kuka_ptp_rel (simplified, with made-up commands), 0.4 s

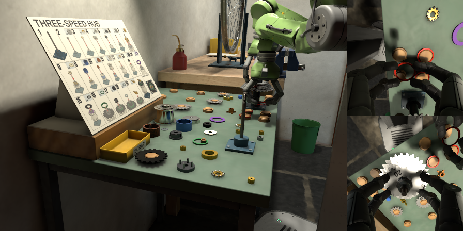R joints -48 -33 42 104 119 149 84, 258 1 915, 0 0 -100, 12 99 0, 61, tips 19 -38 146, 18 38 146, -18 38 146, -18 -40 146. L joints -39 -47 13 130 140 118 21, 174 122 851, 0 0 -100, 93 38 0, 24, tips 18 20 131, 18 -20 130, -18 -17 130, -18 18 131. Torso joints 796. Base. Camera -244 1046 1111, 64 -71 -30, -74 -67 1

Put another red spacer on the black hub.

R: PTP_REL {A1 0.08, A2 0.08, A3 -0.46, A4 0.22, A5 0.32, A6 -0.39, A7 0.24}
R: GRIP(62.7)
R: SET_thumb({thumb_x -0.8, thumb_y -18.9, thumb_z 2.0})
R: SET_index({index_x 0.0, index_y 24.8, index_z 3.2})
R: SET_middle({middle_x 0.0, middle_y 24.8, middle_z 4.0})
R: SET_ring({ring_x 0.0, ring_y -27.0, ring_z 4.0})
L: GRIP(9.5)
